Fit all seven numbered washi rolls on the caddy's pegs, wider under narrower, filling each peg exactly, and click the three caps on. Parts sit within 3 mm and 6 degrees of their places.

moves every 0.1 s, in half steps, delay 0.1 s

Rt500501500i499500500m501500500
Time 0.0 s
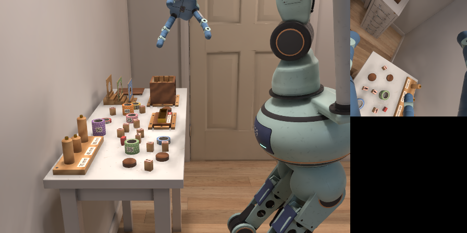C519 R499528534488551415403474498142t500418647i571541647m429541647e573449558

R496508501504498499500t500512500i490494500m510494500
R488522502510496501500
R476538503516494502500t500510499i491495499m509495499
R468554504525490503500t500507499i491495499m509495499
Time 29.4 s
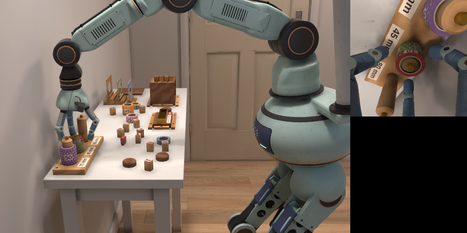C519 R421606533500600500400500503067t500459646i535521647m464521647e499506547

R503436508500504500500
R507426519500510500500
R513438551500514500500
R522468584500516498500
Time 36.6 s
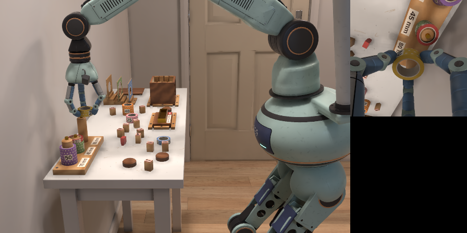C519 R426589539500600501401500516038t500472646i523513646m477512646e505492550

R477510408500486500500
R481512418500488500500
R486510439498492500500
R490510459
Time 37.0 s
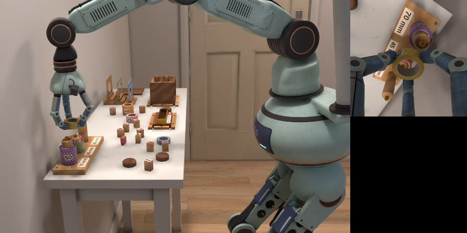C519 R421592516501600501400501505038t500472646i523513646m477512646e501505538

R496506482498498502500
R497502496
hold
R500500500
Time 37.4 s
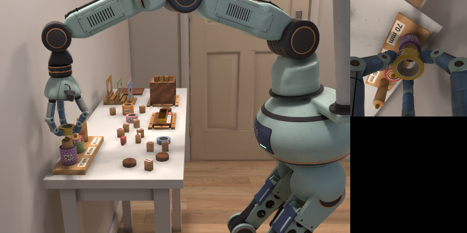C519 R420593513500600500400500503038t500472646i523513646m477512646e501507537

R500502500
R496514501
R492528503
R492530503
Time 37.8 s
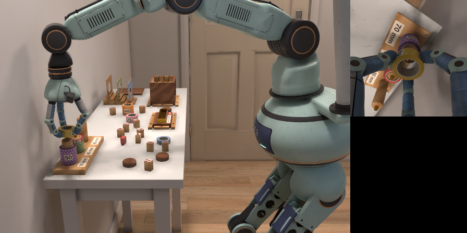C519 R419596513500600500400500503038t500472646i523513646m477512646e500509537

R498526500i478487489m523487488
R500524500
R500526500
R500522500
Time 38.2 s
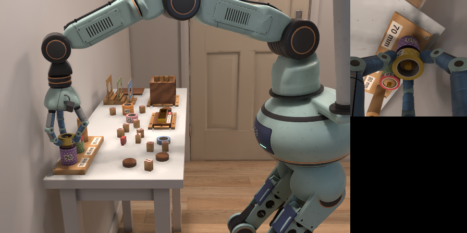C519 R419602513500600500400500503038t500472646i523513646m477512646e499512537

R500514500
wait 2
Rt500510497i488493496m512493495
Rt500499500i499500500m500499500
Rt500498500i502501500m498501500
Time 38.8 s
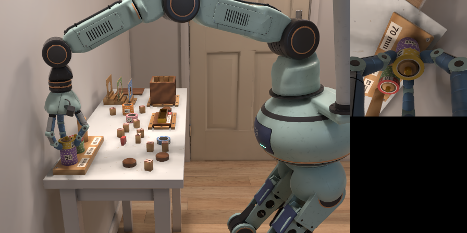C519 R419603513500600500400500504038t500472646i524514646m477513646e498513537

Rt500496500i503502500m497502500
Rt500490500i509505500m490506500
Rt500487500i511506500m488508500
Rt500492500i508505500m491506500
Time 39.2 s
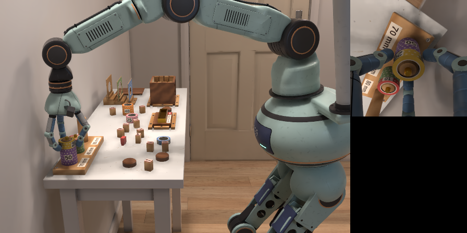C519 R419603513500600500400500504058t500462646i532518646m468518647e498513537

Rm496503500
hold
hold
R500490500
R500470502
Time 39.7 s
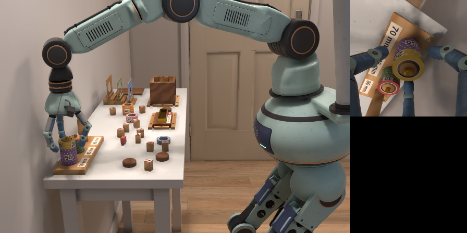C519 R419603513500600500400500504066t500459646i535521646m464521646e498513537

R504452516
R509444537500502500500
R515450563500506500500
R522468588502508500500
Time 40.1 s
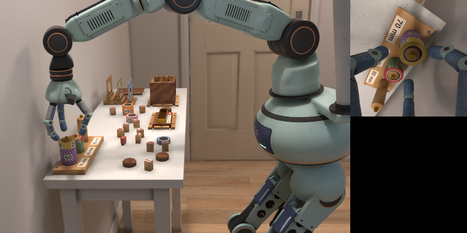C519 R420593519499600500400499505066t500459646i535521646m464521646e502502541

R526484603502508498500
R525492606500510498500
R524496604500510500500
R527498605500510500500
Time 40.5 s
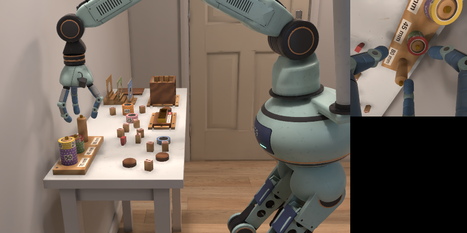C519 R425590538500600500401500511066t500459646i535521646m464521646e505494549

R527498607502508498500
R526500603502508498500
R524506604500510500500
R524514604500510500500
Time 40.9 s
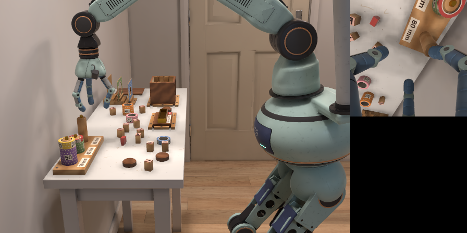C519 R431590564500600500402500518066t500459646i535521646m464521646e509486563

R526520603502510500500
R526522603502510500500
R524522602502508500500
R526526603500510500500
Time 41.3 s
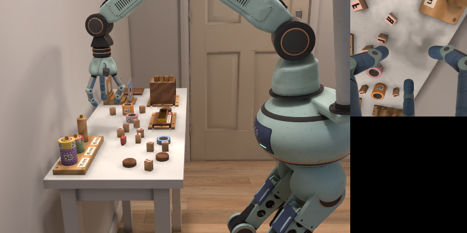C519 R437594587500600500403500526066t500459646i535521646m464521646e510486573

R526526601500510500500
R525524606502510500500
R524524604502508500500
R526526603502510500500
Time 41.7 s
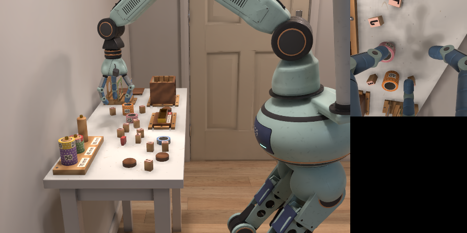C519 R442599609500600500405500532066t500459646i535521646m464521646e510490584

R523524596500510500500
R520522586500508500500
R518522568502506500500
R512522545
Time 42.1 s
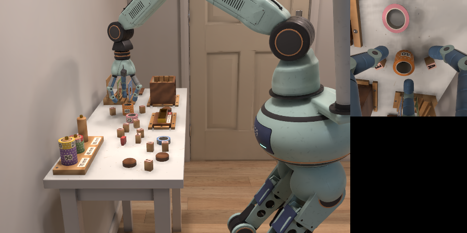C519 R447605629500600499408500538066t500459646i535521646m464521646e510495594

R505516524
R501508510
hold
hold
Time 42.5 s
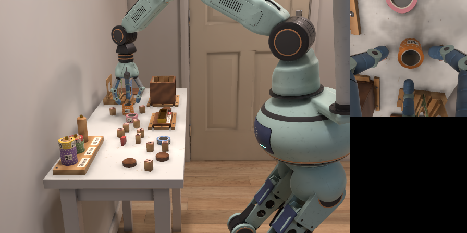C519 R448607634500600500408500539066t500459646i535521646m464521646e510497596

hold
R500518498t500504500i496497500m504497500
R500536498
R500542498t500504500m504497500
R500536498t500504500i496498500m504498500
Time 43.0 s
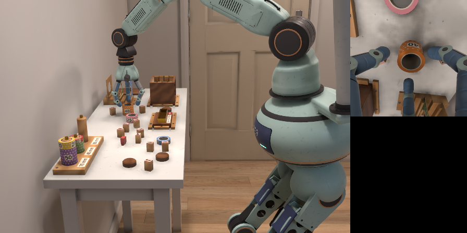C519 R448612634500600500408500539059t500462646i532519646m467519647e509500597

R500528500t500504500i496498500m504498500
R500516500t500504500i496498500m504498500
R500506500t500504500i496498500m504498500
R500502500t500504500i496498500m504498500
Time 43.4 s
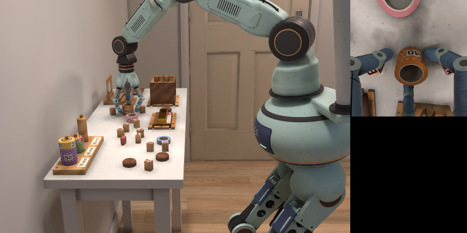C519 R448618634500600500408500539050t500467646i528516646m472516646e507503597

Rt500504500i496498500m504498500
Rt500504500i496498500m504498500
Rt500504500i496498500m504498500
R500498500t500499501i499500500m501500500
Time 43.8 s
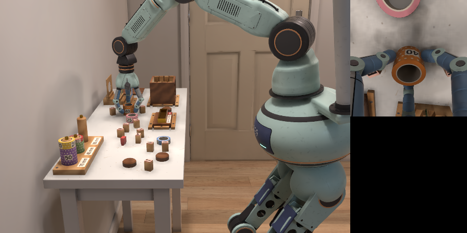C519 R448618634500600500408500539042t500471646i525514647m475514647e507503597

R500488500t500506498i491495496m510494496
R500474500t500514494i481489491m519489491
R500452498t500520491i476486487m525486487
R497438492t500518492
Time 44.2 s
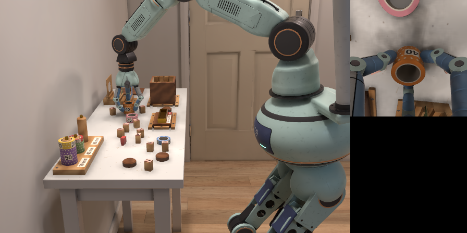C519 R448614634500600500408500539038t500473646i523513646m477513646e509499596

R489436467500498500500m523487488
R480442440500494500500
R473456419500490498500
R469468409498488498500
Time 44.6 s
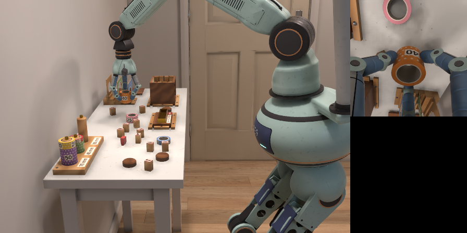C519 R445600625499600501407499536038t500473646i523513646m477513646e511491589

R469474405498486500500
R471476407500486500500
R469474407500486500500
R469476407498488500500
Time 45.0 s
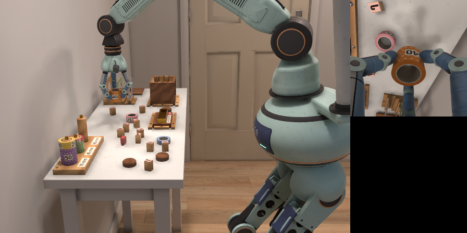C519 R438595604500600501404500526038t500473646i523513646m477513646e510488578

R469476407498488500500
R469474407500488500500
R467474406500488500500
R467474406500486500500
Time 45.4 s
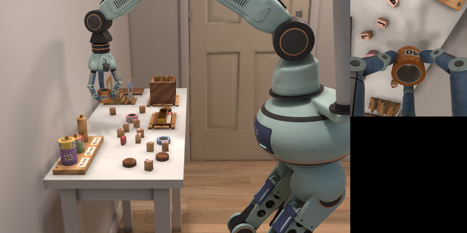C519 R433590586500600500402500519038t500473646i523513646m477513646e509487571

R469476407498486500500
R469476407498488500500
R472478415500490500500
R478482430500490500500
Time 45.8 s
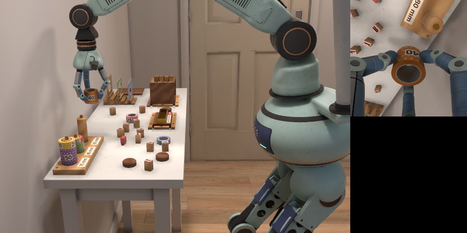C519 R425584563500600500400500508038t500473646i523513646m477513646e506490560

R483486448
R487490465498498500500
R494496483
R499500494
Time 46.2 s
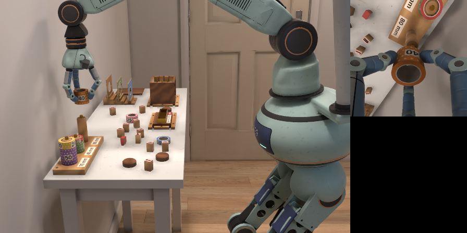C519 R422581553500600500400500504038t500473646i523513646m477513646e505493556

hold
hold
R496520503
R494542503
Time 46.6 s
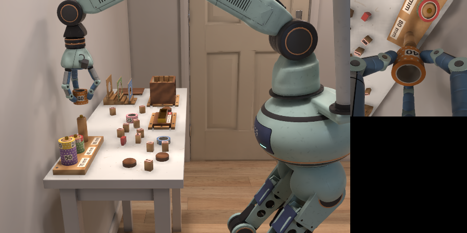C519 R421582553500600500400500504038t500473646i523513646m477513646e504493556

R494552503
R498548500
R500538500
R502530500
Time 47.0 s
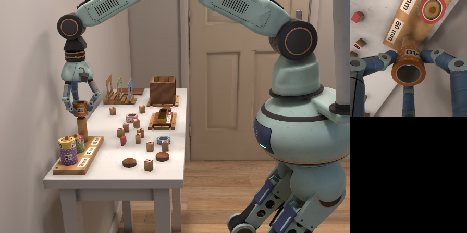C519 R421593553500600500400500504038t500473646i523513646m477513646e502498556

R500536500
R500546500
R500554500
R500556500
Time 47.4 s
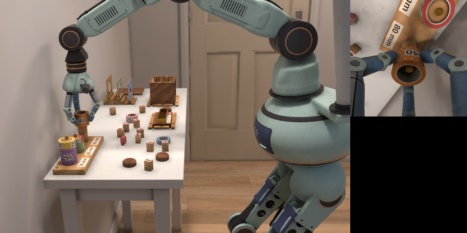C519 R421601553500600500400500504038t500473646i523513646m477513646e500501556

R500554500
R500552500
R500538500
R500518500
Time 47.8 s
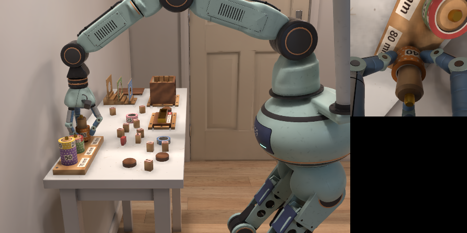C519 R421613553500600500400500504038t500473646i523513646m477513646e497508556

R502506500
hold
R500502500
hold
Rt500513495i482490492m518489491
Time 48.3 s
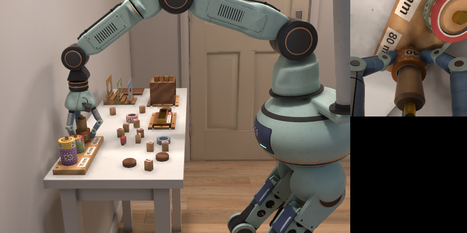C519 R421613553500600500400500504039t500473646i524514646m476514646e497508556

Rt500505499i494496498m506496498
Rt500499500i501500500m499501500
Rt500497500i503502500m497502500
Rt500495500i504502500m496502500
Rt500486500i511507500m488507500
Rt500489500i510506500m490506500
Rt500493500i507504500m493504500
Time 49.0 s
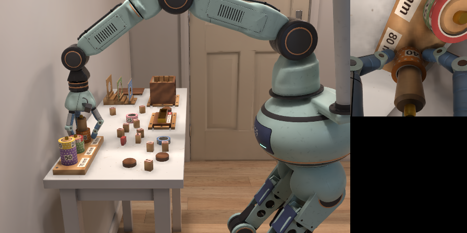C519 R421614553500600500400500504057t500463646i531518646m469518647e497509556

hold
hold
R500496500
R500480500
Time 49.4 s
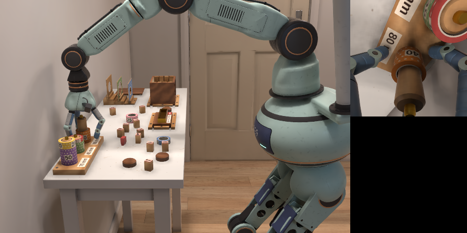C519 R421614553500600500400500504066t500459646i536520646m465521646e497509556

R500460500
R500434500
R503418504
R508414517
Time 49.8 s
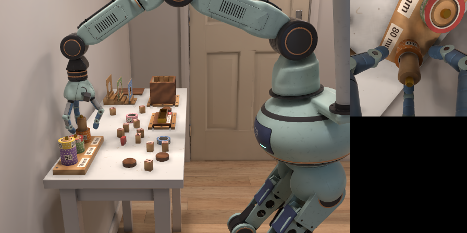C519 R421600553499600500400499504066t500459646i536520646m465521646e500501556

R519424536500504498500
R535454560500512498500
R547486580500518500500
R551510588500520500500
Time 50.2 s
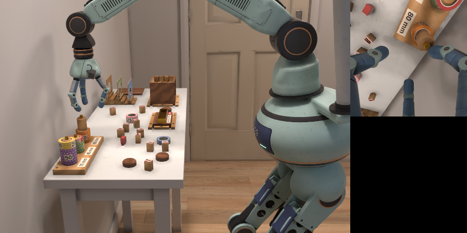C519 R428590566499600500401499512066t500459646i536520646m465521646e506490562

R551520588500522498500
R550526586502522498500
R550530586502522500500
R550530586500522500500
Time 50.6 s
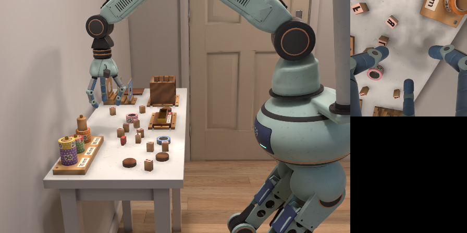C519 R439596585500600500404500528066t500459646i536520646m465521646e510485571

R550530586500520500500
R548532584502520500500
R548532582502520498500
R540536571500518498500
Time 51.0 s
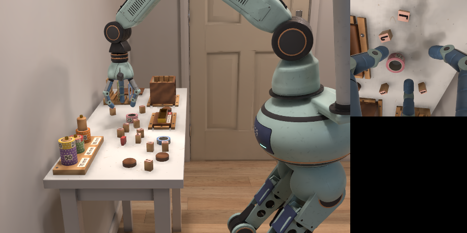C519 R449602603500600500410500543066t500459646i536520646m465521646e512485580

R534540556500514500500
R521538533
R508532515
R503518504
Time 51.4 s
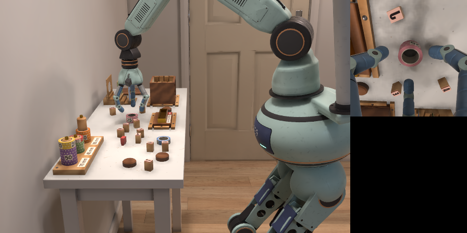C519 R454611612500600500412500548066t500459646i536520646m465521646e511488585

hold
R500500500
hold
R500502500t500504500i496498500m504497500
R500514500
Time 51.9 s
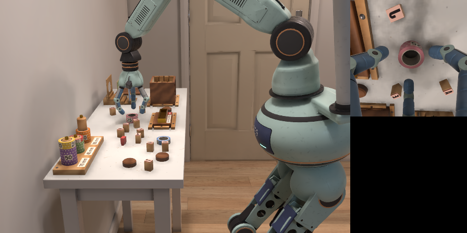C519 R454611612500600500412500548065t500460646i535520646m465520646e511489585

R498528500i496498500
R498534500t500504500i496498500m504498500
R498532500i496498500m504498500
R500524500t500504500i496498500m504498500
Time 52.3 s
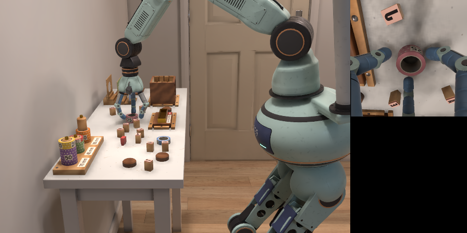C519 R454617612500600500412500548055t500464646i531518646m469517646e509492586

R500512500t500504500i496498500m504498500
R500506498i496498500m504498500
Rt500504500i496498500m504498500
R500500500i496498500m504498500
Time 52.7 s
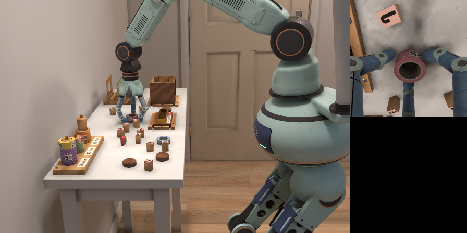C519 R454620612500600500412500548045t500469646i526516646m474515646e508494586

Rt500504500i496498500m504498500
Rt500501501i501500500m500500501
R500498500t500506498i492495496m509495496
R500488500t500513495i482489492m518490491
R500472500t500519491i476486487m525486486
